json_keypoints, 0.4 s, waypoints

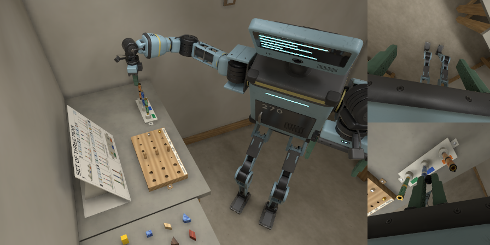R 212 -766 192, 0 0 -100, -85 -53 0, 12. L 484 193 411, 0 0 -100, 0 -100 0, 110. Base. Camera 1069 91 988, -61 -40 -68, -53 85 -2
{"right": {"points": [211.5, -766.7, 311.8, 225.6, -757.7, 191.9, 198.2, -775.0, 191.7]}, "left": {"points": [483.9, 193.7, 531.4, 483.7, 128.2, 411.7, 483.6, 258.2, 411.2]}, "base": [0.0, 0.0, 0.000]}

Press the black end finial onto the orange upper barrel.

{"right": {"points": [173.6, -794.4, 311.8, 182.2, -789.2, 191.8, 165.2, -799.8, 191.8]}, "left": {"points": [483.7, 193.6, 532.3, 483.6, 128.2, 412.5, 483.6, 258.2, 412.1]}, "base": [-0.1, -0.1, 0.000]}
